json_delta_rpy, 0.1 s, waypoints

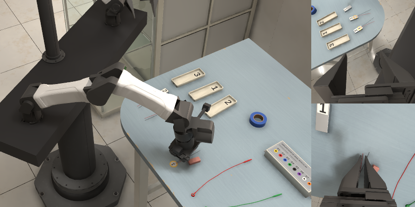R 601 -139 29, 10 23 -97, 96 -29 3, 8. L 243 215 230, 41 -56 -72, -82 -57 -2, 75. Camera 797 -1062 1225, -24 64 -73, 92 40 4

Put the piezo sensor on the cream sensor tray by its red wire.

{"right": {"position": {"x": -2.3, "y": -3.4, "z": -12.4}, "rotation": {"roll": 1.7, "pitch": 1.1, "yaw": -0.5}}, "left": {"position": {"x": 0.0, "y": -0.1, "z": 0.0}}}
